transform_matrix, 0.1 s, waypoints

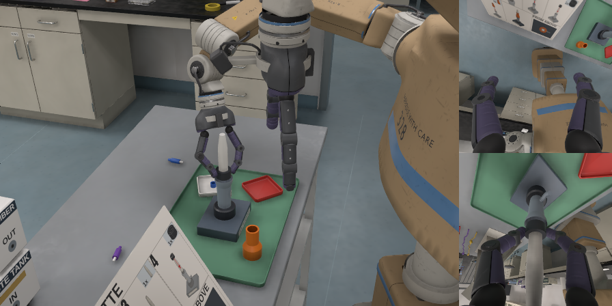R 427 -254 160, -11 40 -91, -96 -28 -1, 29, tips 0 -23 145, 0 23 146. L 370 176 481, 0 0 -100, 0 -100 0, 126, tips 0 75 146, 0 -74 147. Base. Camera 471 767 848, -5 -85 -53, -100 7 -2
right matrix: 0.261 -0.959 -0.112 0.427 -0.873 -0.284 0.396 -0.254 -0.411 -0.005 -0.911 0.160; gripper: 0.029; thumb: 0.000 -0.023 0.145; index: 0.000 0.023 0.146
left matrix: 1.000 0.000 -0.003 0.370 0.000 -1.000 0.001 0.176 -0.003 -0.001 -1.000 0.481; gripper: 0.126; thumb: 0.000 0.075 0.146; index: 0.000 -0.074 0.147
base: 0.000 0.000 0.000

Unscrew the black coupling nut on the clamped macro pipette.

right matrix: 0.256 -0.960 -0.113 0.427 -0.876 -0.280 0.393 -0.256 -0.409 -0.002 -0.912 0.161; gripper: 0.015; thumb: 0.000 -0.020 0.145; index: 0.000 0.019 0.145
left matrix: 1.000 0.000 -0.002 0.370 0.000 -1.000 0.000 0.177 -0.002 0.000 -1.000 0.481
base: 0.000 0.001 0.000
